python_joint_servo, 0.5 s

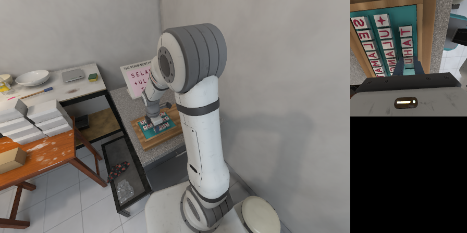R joints -13 17 123 0 40 89, 469 97 64, 0 0 -100, -97 -25 0, 25. Torso joints 474. Base. Head -17 46. Camera -1 126 637, 66 -20 -72, -29 -96 0
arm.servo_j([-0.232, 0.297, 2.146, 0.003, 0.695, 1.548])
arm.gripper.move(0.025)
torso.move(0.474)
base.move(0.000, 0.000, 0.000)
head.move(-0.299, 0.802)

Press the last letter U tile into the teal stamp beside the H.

arm.servo_j([-0.230, 0.301, 2.145, 0.009, 0.698, 1.541])
arm.gripper.move(0.040)
